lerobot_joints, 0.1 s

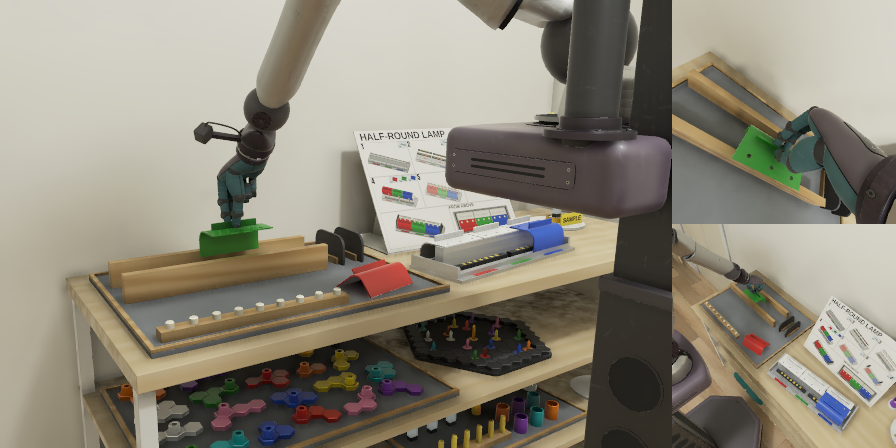R joints -50 60 -27 90 -12 4 54, 592 267 124, 0 0 -100, 100 -1 0, 0, tips 15 39 124, 24 53 126, 6 54 125, -9 41 57, -22 42 51. Torso joints 771. Base. Camera -451 721 369, 82 -53 -22, -55 -84 1
{"j1.pos": -50.1, "j2.pos": 59.8, "j3.pos": -26.9, "j4.pos": 90.0, "j5.pos": -11.8, "j6.pos": 3.9, "j7.pos": 53.7, "grip.pos": 0, "thumb_x.pos": 14.8, "thumb_y.pos": 38.9, "thumb_z.pos": 123.9, "index_x.pos": 24.1, "index_y.pos": 53.1, "index_z.pos": 125.5, "middle_x.pos": 5.8, "middle_y.pos": 53.6, "middle_z.pos": 125.1, "ring_x.pos": -9.5, "ring_y.pos": 40.8, "ring_z.pos": 56.7, "little_x.pos": -21.7, "little_y.pos": 41.7, "little_z.pos": 51.4, "t1.pos": 771.4, "forward.pos": 0.0, "left.pos": 0.0, "turn_left.pos": 0.0}

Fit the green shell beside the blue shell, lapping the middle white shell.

{"j1.pos": -54.8, "j2.pos": 55.0, "j3.pos": -33.9, "j4.pos": 95.4, "j5.pos": -7.4, "j6.pos": 10.4, "j7.pos": 59.5, "grip.pos": 0, "thumb_x.pos": 15.8, "thumb_y.pos": 49.9, "thumb_z.pos": 119.9, "index_x.pos": 22.5, "index_y.pos": 46.8, "index_z.pos": 123.2, "middle_x.pos": 6.2, "middle_y.pos": 48.1, "middle_z.pos": 122.9, "ring_x.pos": -10.5, "ring_y.pos": 41.7, "ring_z.pos": 56.0, "little_x.pos": -21.5, "little_y.pos": 41.7, "little_z.pos": 51.2, "t1.pos": 771.3, "forward.pos": 0.0, "left.pos": 0.0, "turn_left.pos": 0.0}
